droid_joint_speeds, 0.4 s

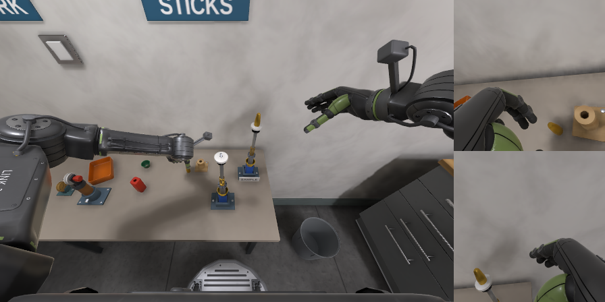R joints 92 79 -75 129 -107 57 -89, 461 -222 404, 23 63 -74, 94 -34 0, 96, tips 15 -12 123, 21 106 124, 4 106 125, -13 107 122, -28 104 102. L joints 88 32 -117 100 47 -78 122, 520 179 114, 1 -3 -100, -78 -62 1, 36, tips 15 -21 125, 23 -72 125, 6 -72 126, -10 -40 66, -21 -39 59. Torso joints 463. Base. Head 0 49. Camera 101 -1 669, 66 0 -75, 0 -100 0

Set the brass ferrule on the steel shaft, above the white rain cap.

[-0.03, 0.01, -0.02, 0.01, -0.04, -0.03, 0.01, 0.00, 0.000, 0.000, 0.000, 0.000, 0.000, 0.000, 0.000, 0.000, 0.000, 0.000, 0.000, 0.000, 0.000, 0.000, 0.000, -0.19, -0.09, -0.06, -0.40, -0.06, 0.20, -0.09, 0.63, 0.000, 0.000, 0.000, 0.000, 0.000, 0.000, 0.000, 0.000, 0.000, 0.000, 0.000, 0.000, 0.000, 0.000, 0.000, 0.013, 0.000, 0.000, 0.000, 0.00, 0.00]
